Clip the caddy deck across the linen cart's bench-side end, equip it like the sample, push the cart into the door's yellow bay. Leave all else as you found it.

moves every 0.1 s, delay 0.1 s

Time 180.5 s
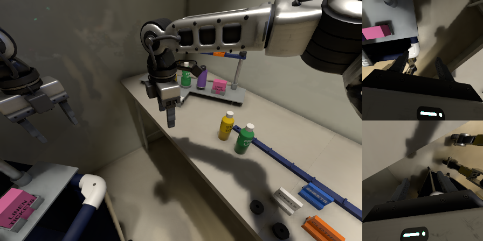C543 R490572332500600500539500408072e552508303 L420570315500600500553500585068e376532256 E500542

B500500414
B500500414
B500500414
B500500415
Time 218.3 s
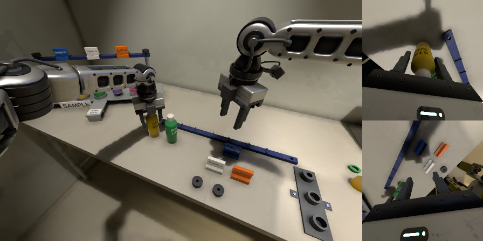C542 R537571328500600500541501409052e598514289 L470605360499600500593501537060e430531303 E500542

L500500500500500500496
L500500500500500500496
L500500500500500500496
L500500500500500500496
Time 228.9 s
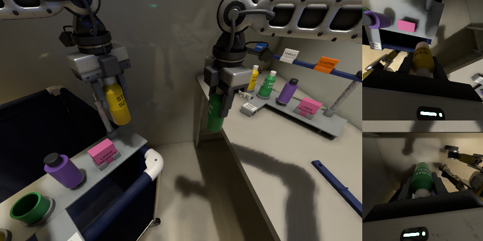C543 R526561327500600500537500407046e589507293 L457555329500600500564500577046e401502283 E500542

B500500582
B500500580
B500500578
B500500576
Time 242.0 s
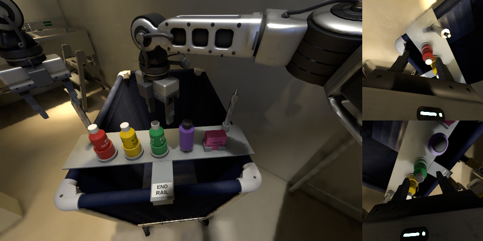C542 R485570331499600500574501433068e552514302 L419561327501600500567500574068e382512266 E500542

B500500465
B500500460
L500500501 B500500456
B500500452
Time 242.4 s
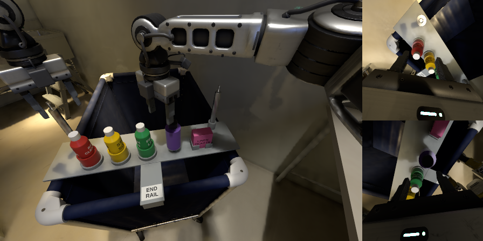C542 R486570331499600500574501433068e553514302 L419561327500600500567500574068e382512266 E500542

B500500448
B500500444
L501500500 B500500440
B500500437
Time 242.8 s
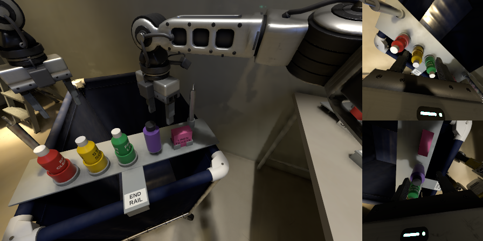C542 R486570331499600500574501433068e553514302 L419561328500600500567500574068e383512266 E500542

R501500500 B500500434
B500500431
B500500428
L500500500501501500500 B500500426
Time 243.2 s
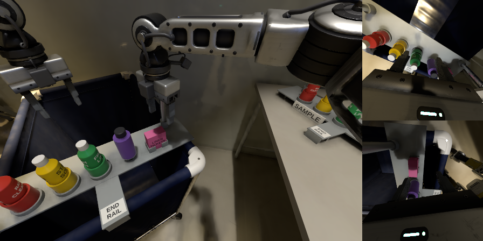C542 R486570331499600500574501433068e553514302 L420561328500600500567500574068e383512266 E500542

B500500423
L500500500500500500500 B500500421
B500500420
B500500418
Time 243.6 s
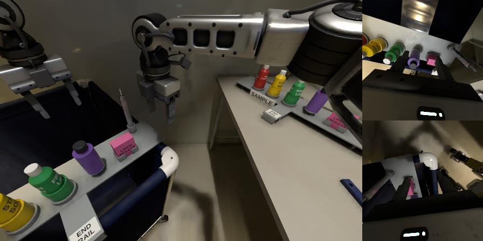C542 R486570331499600500574501433068e553514302 L420561328500600500567500574068e383512266 E500542

B500500417
B500500416
B500500415
B500500414
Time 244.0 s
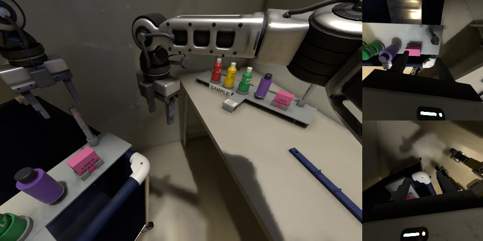C542 R486570331499600500574501433068e553514302 L420561328500600500567500574068e383512266 E500542

B500500415
B500500415
R500500500 B500500415
B500500416
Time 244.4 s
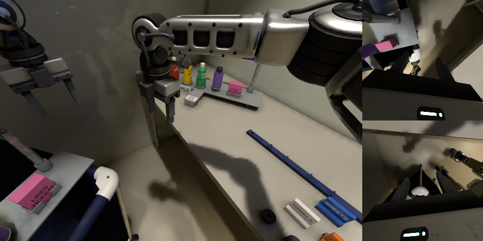C543 R486570331499600500574501433068e553514302 L420561328500600500567500574068e383512266 E500542

B500500417
B500500418
B500500420
B500500422
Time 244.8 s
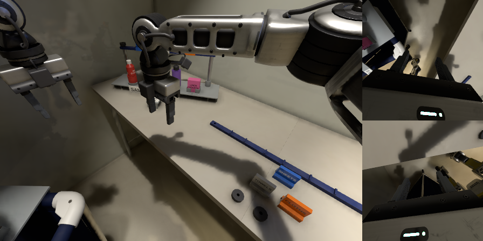C543 R486570331499600500574501433068e555514301 L420561328500600500567500574068e384512270 E500542

B500500424
B500500426
B500500429
B500500432
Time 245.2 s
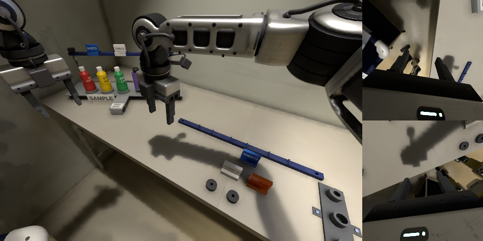C542 R486570331499600500574501433068e553514302 L420561328500600500567500574068e383512266 E500542

B500500435
B500500438
B500500441
B500500445
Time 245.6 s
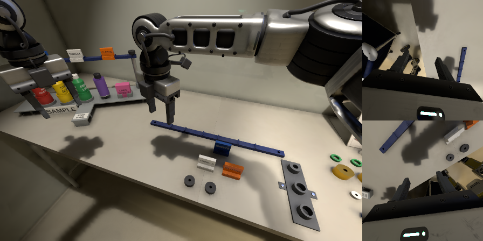C542 R486570331499600500574501433068e553514302 L420561328500600500567500574068e383512266 E500542

B500500449
R499500500 B500500453
L499500499 B500500457
B500500461
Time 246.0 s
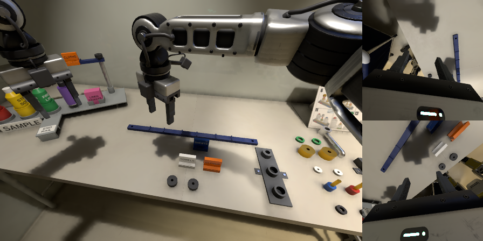C542 R486570331499600500574501433068e553514302 L420561328500600500567500574068e383512266 E500542

B500500465
B500500470
B500500475
B500500480
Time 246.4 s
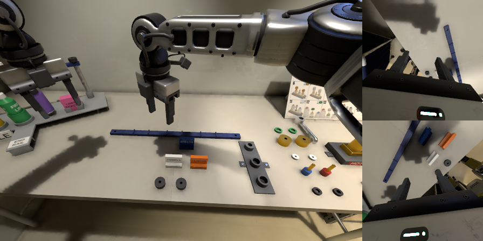C542 R486570331499600500574501433068e552514302 L419561328500600500567500574068e382512266 E500542

B500500485
R499500500 L499500499 B500500490
B500500494
hold
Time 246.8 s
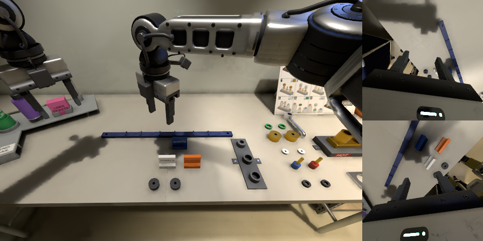C542 R485570331499600500574501433068e552514302 L419561327500600500567500574068e382512266 E500542

hold
hold
R505504502500502500496 L501505503500498500496
R512508506500505500500 L502511506500495500500
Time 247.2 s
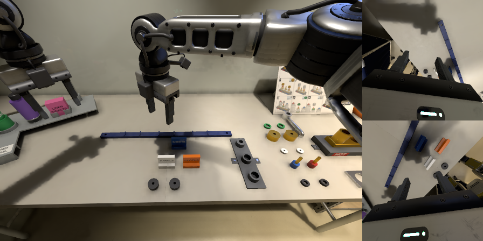C542 R485570331499600500574501433067e552514303 L419561327500600500567500574068e382512266 E500542

R522516511500509500496 L503519511500492500500
R530523515500512500500 L504527516500489500496
R537527518500515500496 L505532519500486500500
R540529520500517500500 L506535521500485500496
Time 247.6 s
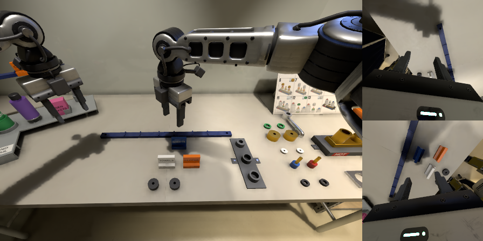C542 R496578336499600500563501422056e559517303 L421571333500600500556500583060e384514270 E500542

R541530520499517500496 L506536521500484500500
R541530520500517499500 L506537522501484500496
R541530520500517499496 L505537522501484500500e516510521
R541530520500517500500 L505537521500484500496
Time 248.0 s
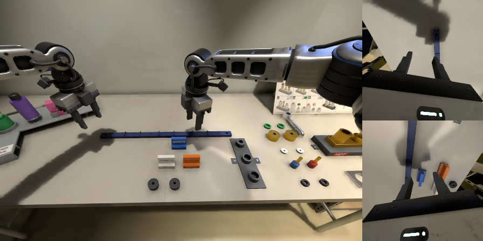C542 R514591345500600500540500408048e571523303 L423587343500600500534500594052e390519278 E500542

R541530520500517500496 L506536522500484500500
R540530520500517500500 L506536521501485500496
R538528519500516500500 L506533519501486500500
R534524517500514499500 L505529517501488500500
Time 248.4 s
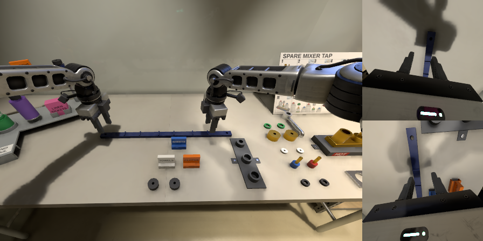C542 R530603353499600500518500402044e578531301 L425601351500600500514500599044e398525287 E500542

R525517512500510499500 L504521513501491500500
R514510507501506500500 L502513508500494500500
R506505503 L501505504500497500500
hold
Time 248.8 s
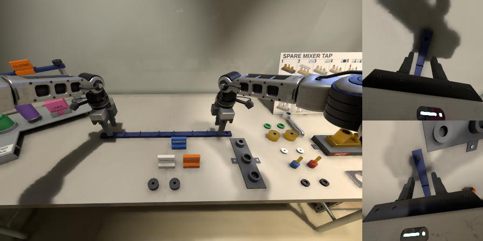C542 R542611359500600500502500400044e580536301 L427611357500600500498500600044e404531293 E500542

L500500500
hold
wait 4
L500500501
hold
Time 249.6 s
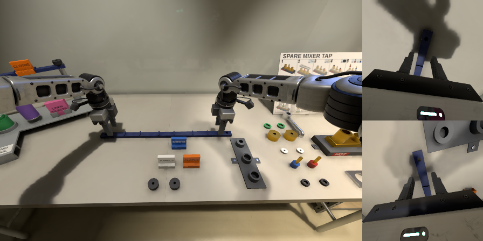C542 R542611359500600500502500400044e580536301 L427611357500600500498500600044e405531293 E500542

hold
hold
R500504500 L500504499
R501509500 L500509499
R501515500499500500500 L500515500
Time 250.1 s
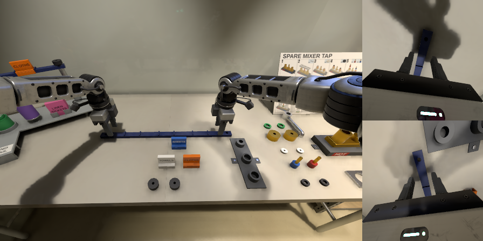C542 R542612359500600500502500400044e580536301 L427612357500600500498500600044e405532293 E500542

R500518500 L500518500
R500516500 L500516500
R500511500 L500511500
R500505500 L500505500
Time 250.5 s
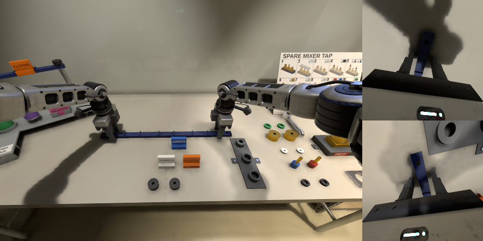C542 R542619359500600499502499400044e578540301 L427619357500600500498500600044e406536294 E500542

hold
hold
hold
R500500500500500500460 L500500500500500500460
R500500500500500500460 L500500500500500500460
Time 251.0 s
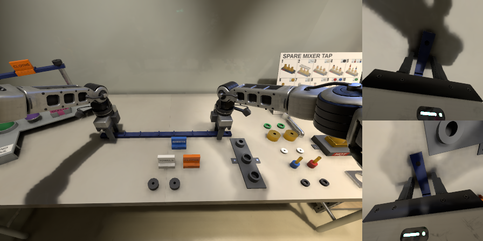C542 R542620359500600500502500400044e578541301 L427620357500600500498500600044e407536294 E500542

R500500500500500500462 L500500500500500500468
hold
R500497500 L500497500
R500492500 L500492500
R500481500 L500481500
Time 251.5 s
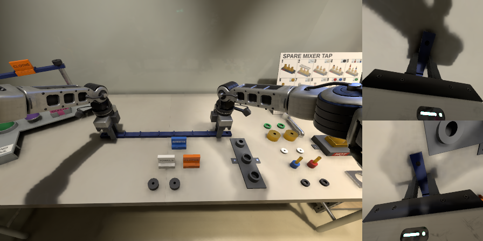C543 R542620359500600499502499400023e578541301 L427620357500600500498500600024e407536294 E500542

R500469500e506480500 L500469500
R500458500 L500459499
R500452500 L500452499e494474496
R500450500 L500450500e496473495
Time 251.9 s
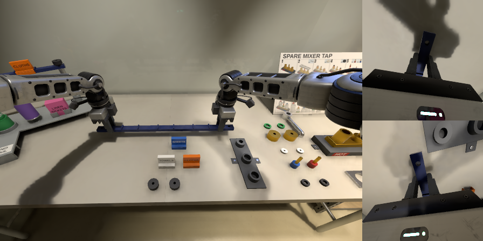C543 R542607359500600500502500400023e580533300 L427607357500600500498500600024e404530292 E500542

R500450500 L500449500
R500450500 L500450499
R500449500 L500449500
R500449500 L500450500
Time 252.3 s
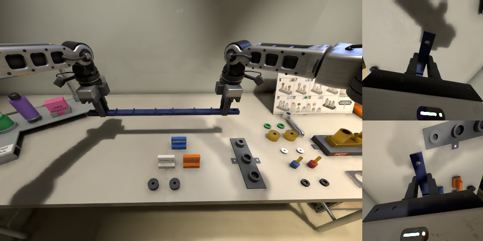C543 R542585359500600500502500400023e582522299 L427585357500600500498500600024e402519290 E500542

R500450501 L500450500
R500452501 L500452500
R500457500 L500456500
R500466500 L500466500
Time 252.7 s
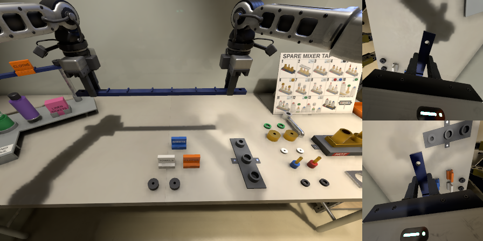C542 R542563359500600500502500400023e581513298 L427563357500600500498500600024e404510288 E500542

R500478500 L501478500
R500488500 L500488500
hold
hold
